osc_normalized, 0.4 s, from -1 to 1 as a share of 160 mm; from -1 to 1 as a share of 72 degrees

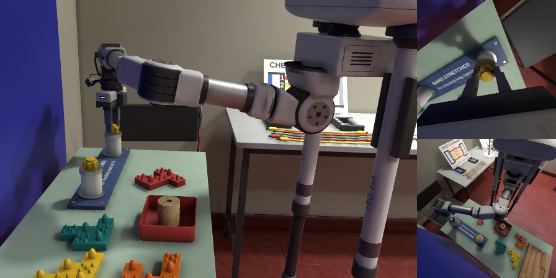R 693 -371 104, 0 0 -100, -48 -88 0, 35. Base. Camera 723 830 477, -26 -91 -32, -96 26 5

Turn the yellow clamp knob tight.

[0.000, 0.000, -0.002, 0.003, -0.005, -0.668, 0.54, 0.000, 0.000, 0.000]
